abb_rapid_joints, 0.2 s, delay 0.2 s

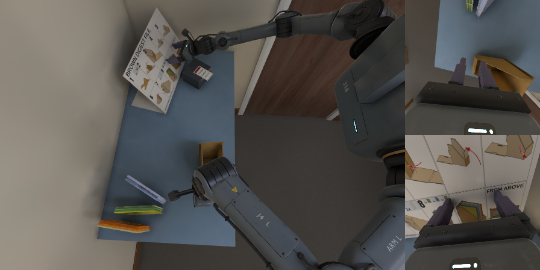R joints 29 44 -39 66 -3 -23 -118, 707 -477 932, 85 -17 -50, -20 -98 0, 94. L joints 106 41 -117 99 -68 3 -25, 533 250 1060, 13 1 -99, 13 -99 1, 31. Torso joints 520. Base. Camera 529 342 1828, 0 -38 -93, -100 -5 2
T_ROB_R: MoveAbsJ [29.4,44.1,-39.4,66.2,-3.1,-23.2,-117.9], vmax, fine, tool0;
T_ROB_R: g_MoveTo 94.0;
T_ROB_L: MoveAbsJ [106.3,40.6,-117.4,99.1,-68.2,3.1,-25.2], vmax, fine, tool0;
T_ROB_L: g_MoveTo 31.5;
Set_torso [520.1];
Set_base [0.0,0.0,0.0];

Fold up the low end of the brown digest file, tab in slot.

T_ROB_R: MoveAbsJ [32.8,41.9,-40.7,62.1,-5.3,-19.9,-119.6], vmax, fine, tool0;
T_ROB_L: MoveAbsJ [108.3,42.8,-119.2,99.3,-61.1,-8.9,-27.9], vmax, fine, tool0;
T_ROB_L: g_MoveTo 34.5;
Set_torso [519.2];
